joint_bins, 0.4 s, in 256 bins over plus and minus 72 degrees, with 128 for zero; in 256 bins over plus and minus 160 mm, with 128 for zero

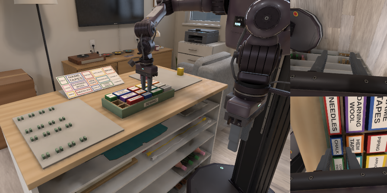R joints 89 59 -110 107 -69 -7 -67, 427 -275 93, 0 1 -100, 40 -92 -1, 33. L joints 106 69 -117 120 -77 -1 74, 389 299 167, 0 0 -100, 91 41 0, 51. Torso joints 769. Base. Camera 737 601 467, -30 -86 -41, -94 33 0

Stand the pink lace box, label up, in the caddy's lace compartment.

133 154 130 132 122 130 113 132 128 128 128 128 128 128 128 118 128 128 128 128
